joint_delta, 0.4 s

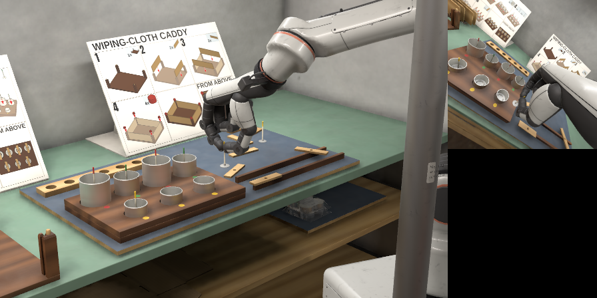R joints -47 -24 133 -38 38 30, 397 304 909, 11 4 -99, 89 44 11, 0, tips 24 57 154, 26 76 156, 9 64 89, -14 60 80, -31 59 73. Torso joints 322. Base. Camera -908 773 1413, 89 -32 -34, -34 -94 -1

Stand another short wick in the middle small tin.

R350611407326602737501t501505498i501495498m500500501r500501499l501500500 B500500500
